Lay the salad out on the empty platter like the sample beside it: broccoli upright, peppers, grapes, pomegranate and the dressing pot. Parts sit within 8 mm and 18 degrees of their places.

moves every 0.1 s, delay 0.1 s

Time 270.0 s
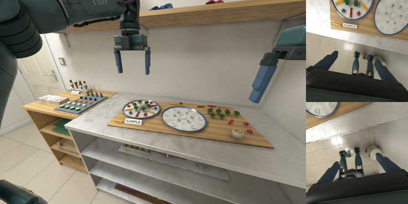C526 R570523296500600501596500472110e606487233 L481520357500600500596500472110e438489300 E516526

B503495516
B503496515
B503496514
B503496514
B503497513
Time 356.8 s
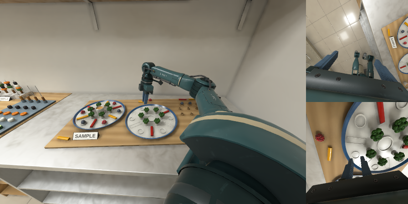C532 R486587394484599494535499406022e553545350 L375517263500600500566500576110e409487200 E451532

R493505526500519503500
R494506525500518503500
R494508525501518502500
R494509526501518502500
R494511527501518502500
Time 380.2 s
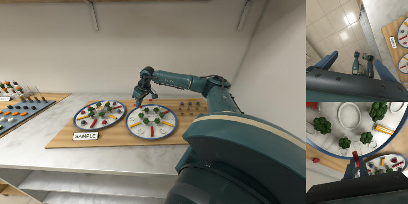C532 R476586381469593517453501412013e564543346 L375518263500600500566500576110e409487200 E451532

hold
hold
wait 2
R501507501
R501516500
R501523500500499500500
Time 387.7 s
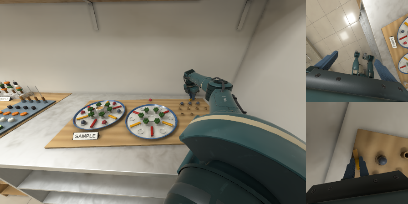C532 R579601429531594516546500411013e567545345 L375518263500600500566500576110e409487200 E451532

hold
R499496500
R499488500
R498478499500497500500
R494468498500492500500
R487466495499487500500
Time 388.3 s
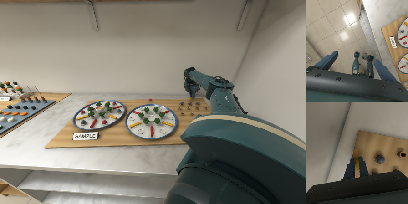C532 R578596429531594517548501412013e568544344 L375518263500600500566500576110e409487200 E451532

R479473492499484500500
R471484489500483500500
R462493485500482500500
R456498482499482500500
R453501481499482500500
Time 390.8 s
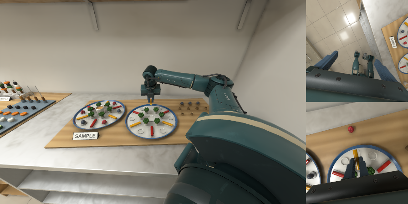C532 R497586394499594535600500504013e566541345 L375517263500600500566500576110e409487200 E451532

R501508499
R501516499
R501522499
R501525499
R500520499
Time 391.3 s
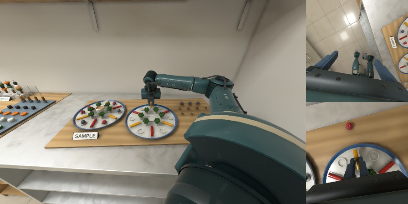C532 R497593394499594535600500503013e567543345 L375517263500600500566500576110e409487200 E451532

R500513500
R499506500
hold
R500500500
hold
R500500500500500500518
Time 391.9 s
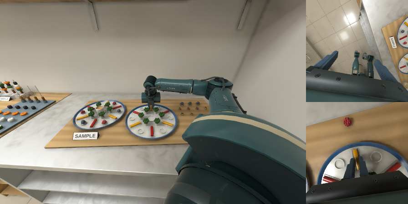C532 R497598394499594535600500503013e567544345 L375517263500600500566500576110e409487200 E451532

hold
hold
hold
R500498500
R500492500
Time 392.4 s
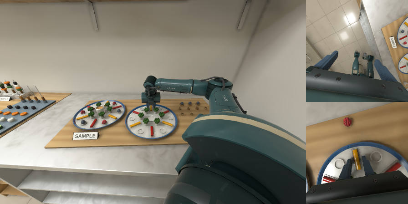C532 R497598394499594535600500503031e567544345 L375517263500600500566500576110e409487200 E451532

R501484500
R504477501500501500500
R510474504499502500500
R523480508497507500500
R535489511494513500500
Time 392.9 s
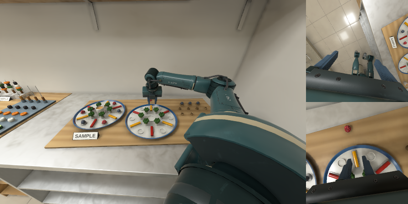C532 R500588395499594534600500501031e568542345 L375517263500600500566500576110e409487201 E451532

R540496511493516500500
R541499511492517501500
R541500511492517502500
R541501512493516502500
R540501512493516502500
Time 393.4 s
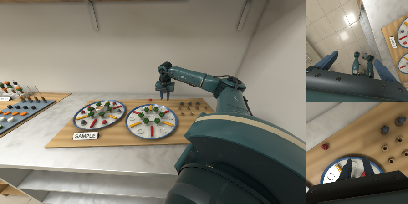C532 R522586401505598519596501471031e574542341 L375517263500600500566500576110e409487200 E451532

R540501512493517502500
R539504511493517503500
R538507511494516504500
R536509511494515504500
R532510510495514503500
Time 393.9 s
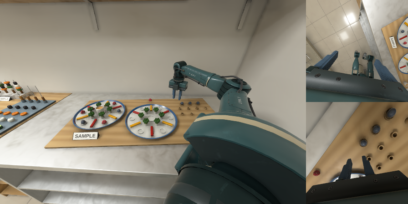C532 R544588407502600504582501443031e577543339 L375517263500600500566500576110e409487200 E451532

R524509508497508502500
R516507505499503501500
R508504502
hold
hold
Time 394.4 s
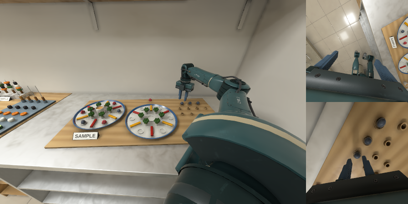C532 R553592410500600500576500434031e577543340 L375517263500600500566500576110e409487200 E451532

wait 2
R500505500
R501511500
R501516500500500499500
R501517500
R500513500
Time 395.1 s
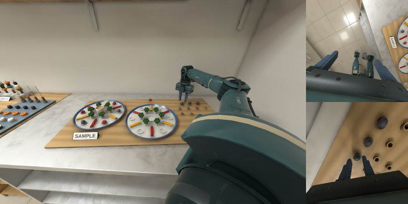C532 R554596410500600500575500434031e577544339 L375517263500600500566500576110e409487200 E451532

R500508500
R500504500
hold
hold
hold
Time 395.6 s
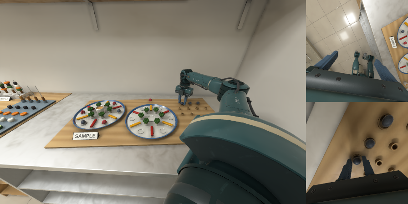C532 R554600410501600500576499434031e577544339 L375517263500600500566500576110e409487200 E451532

R500500500501500500497
R500500500501500500496
R500500500
R500500500500500500497
hold
R500500500500500500497
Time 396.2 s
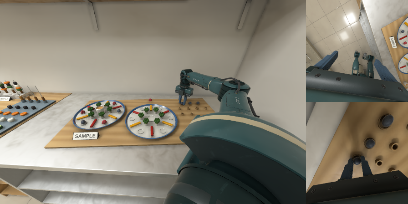C532 R554600410501600501576500434024e578544339 L375517263500600500566500576110e409487200 E451532

hold
hold
R500495500500500500497
R499488500
R498476497500502500500
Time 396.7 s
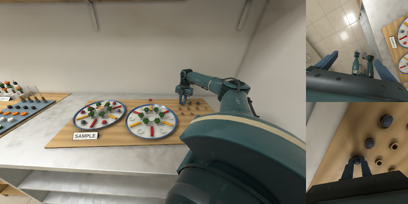C532 R554600410501600501576500434021e578544339 L375517263500600500566500576110e409487200 E451532

R495464493500507500500
R489465484500512500500
R481475472499515500500
R476486463500516500500
R472495458500516500500
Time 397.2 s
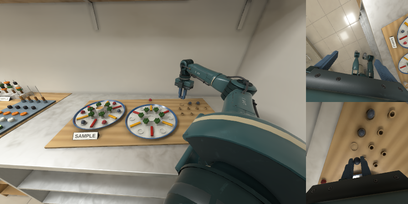C532 R549584403501600500564500423021e581543337 L375517263500600500566500576110e409487200 E451532

R470500455499515501500e515503488
R470502454499514501500e511505490 Le501501501
R471503457499513500500
R472505460499512501500
R478507467499509501500
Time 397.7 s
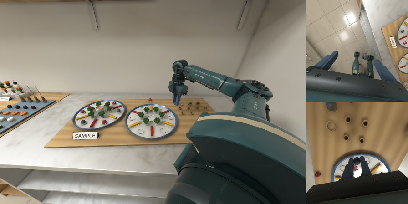C532 R533583380501600501541501409021e588543331 L375517263500600500566500575110e409487201 E451532

R486506478499505500500
R492504488
hold
R499501499
hold
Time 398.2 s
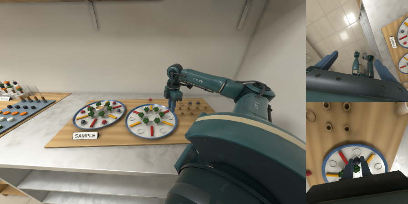C532 R526585369500600500533500405021e589543330 L375517263500600500566500576110e409487201 E451532

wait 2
R500508500
R501517501
R501524500
R501526500
R501521500
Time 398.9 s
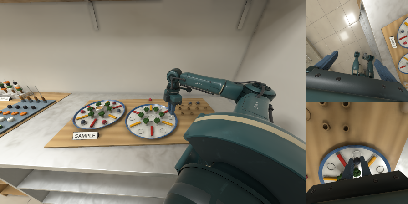C532 R527592369500600500533500405021e589543330 L375517263500600500566500576110e409487201 E451532

R500513500
R500506500
hold
hold
R500501500500500500510
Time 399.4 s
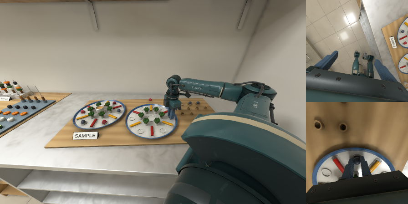C532 R527598369500600500533500406021e590543329 L375517263500600500566500576110e409487201 E451532

hold
hold
hold
R500498500
R500492500
R500485500
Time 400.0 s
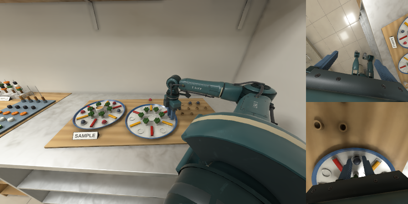C532 R527598369500600500533500406031e590543329 L375517263500600500566500576110e409487201 E451532

R502478502
R507475507500502500500
R516481517500507500500
R525489526500513500500e502503498 Le500499500
R530495529501516500500
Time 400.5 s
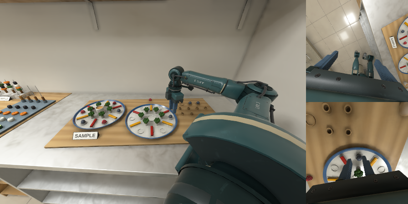C532 R530588373500600500528500404031e590543329 L375517263500600500566500576110e409487201 E451532

R530498529501517500500
R530500530500518500500
R529500530500518500500
R530501530501518499500
R531501531501518499500
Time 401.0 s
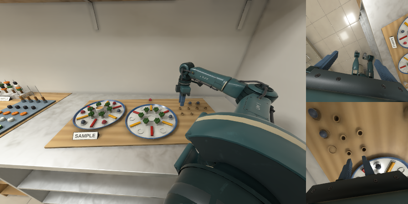C532 R546587389499600500496500400031e590544329 L375517263500600500566500576110e409487201 E451532

R531503531501517499500
R529505529501517500500
R527508527501516500500
R525510525501514499500
R518509519500508499500
